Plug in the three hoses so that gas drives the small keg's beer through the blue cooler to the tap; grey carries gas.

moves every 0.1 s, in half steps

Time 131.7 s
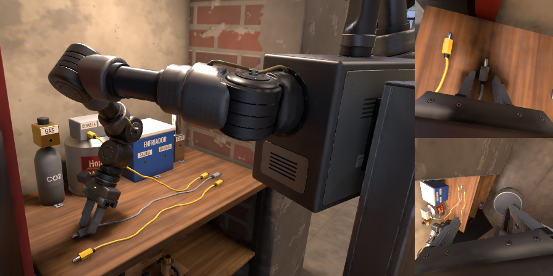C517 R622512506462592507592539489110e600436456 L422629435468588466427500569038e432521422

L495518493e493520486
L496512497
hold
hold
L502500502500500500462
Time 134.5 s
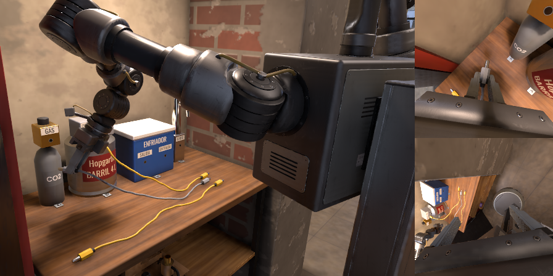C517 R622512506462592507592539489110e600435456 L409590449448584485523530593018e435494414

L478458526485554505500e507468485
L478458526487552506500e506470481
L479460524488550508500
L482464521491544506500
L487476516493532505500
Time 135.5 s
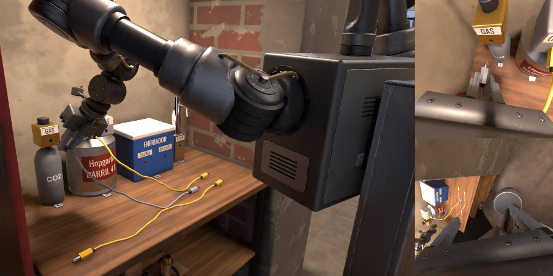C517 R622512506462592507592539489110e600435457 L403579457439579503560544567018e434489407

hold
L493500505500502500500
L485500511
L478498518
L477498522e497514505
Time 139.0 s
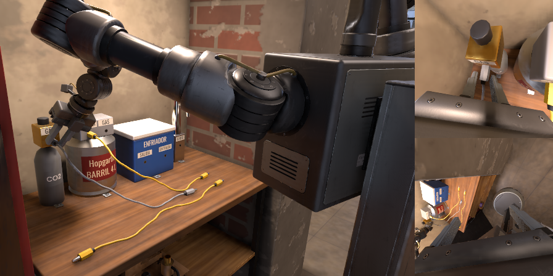C517 R622512506462592507592539489110e600435456 L391579466439579504561544566035e432497410

L515486497498498498500
L536466493497498495500
L559448491493500493500e518458504
L579444503490508490500e532436514
L593456523484522487500e538438526
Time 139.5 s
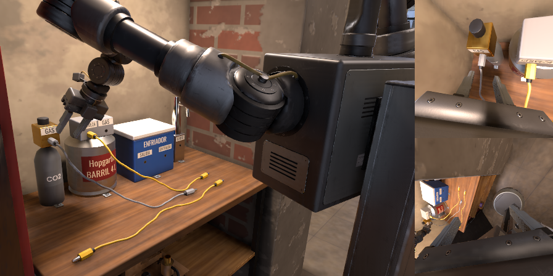C517 R622512506462592507592538489110e600435456 L404569466444583501565543562042e436489411

L600472542481538484500e536454534
L599492554479548484500
L595508558483554484500
L591518553489556484500
L591526547495558483500
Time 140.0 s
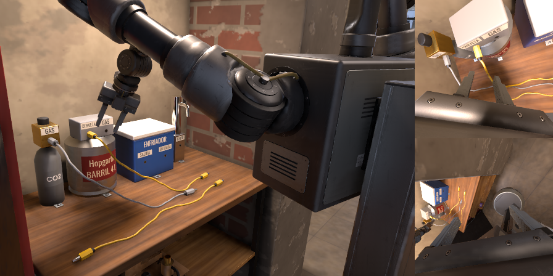C517 R622512506462592507592538489110e600436456 L428569479458590510589539521042e442483419

L586532540500556482500
L585540535504554478500
L581546532507554475500
L580552528508554471500
L579556524508552471500
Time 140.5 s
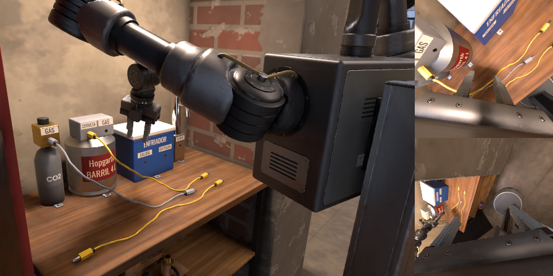C517 R622512506462592507592539489110e600436456 L450580487486595527595520477042e437490417

L580564520510550471500
L582572516509552473500
L581580512511550474500
L580588508513548474500
L575590501513544476500
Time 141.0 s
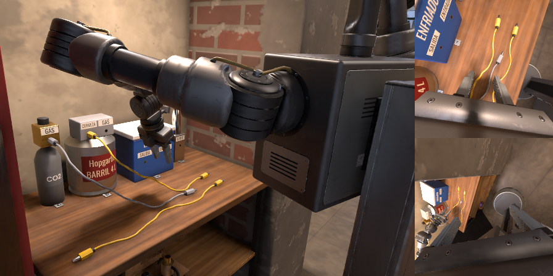C517 R622512506462592507592539489110e600436456 L471600491521592534579504439042e431508416

L570588498513540478500e492580509
L553572498510532482500e495562507
L539554498507524485500e498544508
L522528500504514491500e499528504
L511514498e500512502
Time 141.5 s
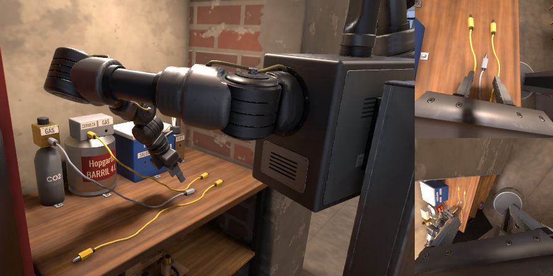C517 R622512506462592507592539489110e600436456 L481614490540586532563499423042e430523418

Le500504500
hold
L500500500
L502500500500498500487
L505508505
L513520509
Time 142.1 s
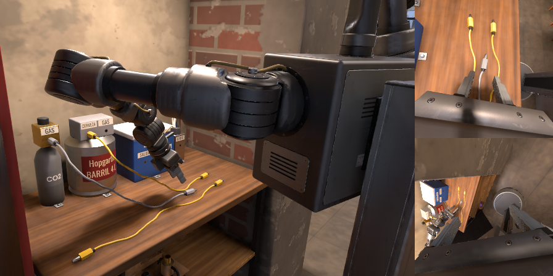C517 R622512506462592507592539489110e600436456 L482615491540586533564500423034e430523419

L523536517500498500500
L532548523
L536554525500496500500
L531554520
L520544514
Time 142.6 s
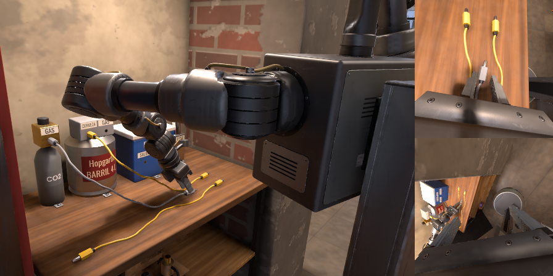C517 R622512506462592507592539489110e600436456 L489627496539586533566499425029e434532427

L511532506
L504520503
L502514500
hold
hold
L500500500
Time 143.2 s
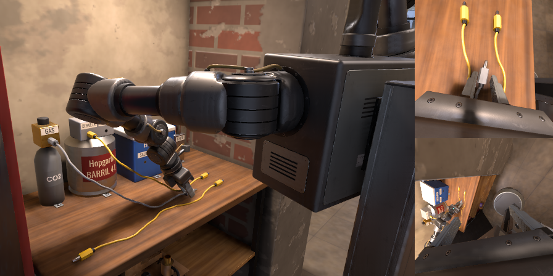C517 R622512506462592507592539489110e600436456 L490631497539586534566500425029e436537429

L500500500500500500471
hold
hold
hold
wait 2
L500486500
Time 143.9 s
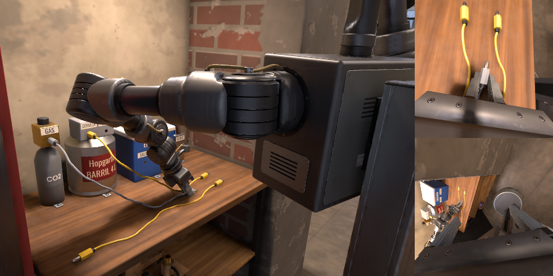C517 R622512506462592507592539489110e600436456 L490631497539586534566500425018e436536429

L500466500
L494438499502494502500
L486418497502488502500
L466408495502472502500e481436462
L448414494502458502500e479436453
